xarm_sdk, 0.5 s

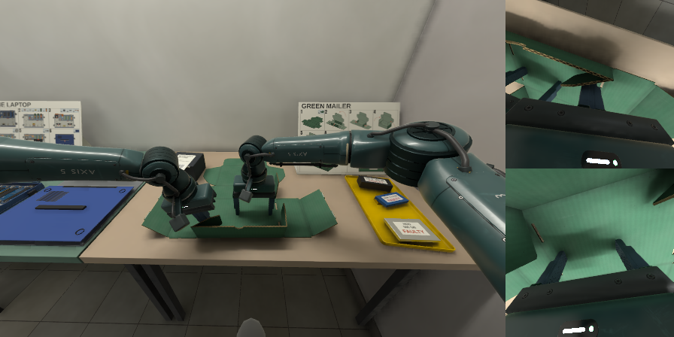R 491 -8 15, 1 0 -100, 1 100 0, 90. L 430 121 39, 17 -25 -95, 0 97 -26, 0. Base. Camera 116 -1 406, 85 -1 -53, -1 -100 0
right.set_servo_cartesian([490.8, -7.6, 14.7, 180.0, 0.3, 179.3])
right.set_gripper_position(699)
left.set_servo_cartesian([429.6, 120.6, 38.7, -165.0, 9.6, -177.7])
left.set_gripper_position(0)
base.move(0.0, 0.0, 0.0)

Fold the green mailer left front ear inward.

right.set_servo_cartesian([490.8, -6.6, -3.2, 179.8, -0.1, 179.2])
right.set_gripper_position(698)
left.set_servo_cartesian([418.7, 107.9, 27.5, -164.8, 9.4, -177.7])
